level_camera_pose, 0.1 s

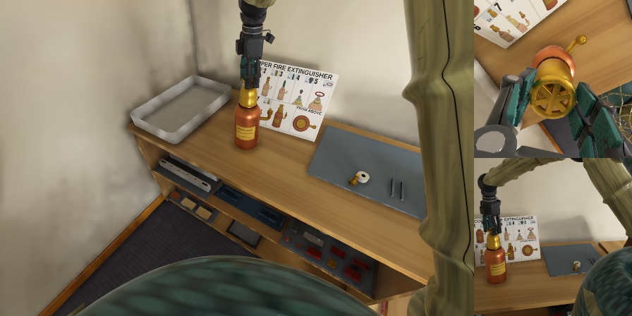R 46 347 697, -1 100 1, 23 1 -97, 55. Camera 656, 0 74 67, 100 0 0
R511587424499600501523501403055

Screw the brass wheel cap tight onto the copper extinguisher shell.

R512588424500600500483500401045
